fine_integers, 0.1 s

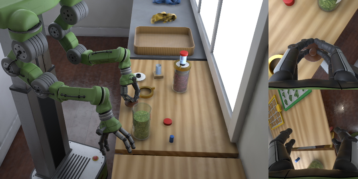R 526 -317 121, 42 -28 -86, -90 -2 -43, 116, tips 18 -66 147, 18 66 147, -18 66 147, -18 -66 147. L 447 89 68, 35 -31 -89, -65 -76 0, 0, tips 18 7 146, 18 -6 146, -18 -18 147, -18 17 147. Base. Camera 881 -1112 1111, -26 75 -61, 94 33 0
52585,-31722,12147,-20275,21091,-7693,11620,1842,-6623,14653,1842,6597,14674,-1842,6592,14675,-1842,-6591,14675,44729,8941,6762,27142,-10088,6649,0,1842,745,14640,1842,-573,14622,-1842,-1789,14700,-1842,1741,14656,0,0,0

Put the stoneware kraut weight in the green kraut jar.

52561,-31759,12116,-20269,21108,-7688,11623,1842,-6608,14673,1842,6623,14668,-1842,6624,14667,-1842,-6624,14667,44825,8788,7135,27140,-10093,6650,0,1842,580,14517,1842,-237,14491,-1842,-1203,14532,-1842,1226,14535,0,6,0
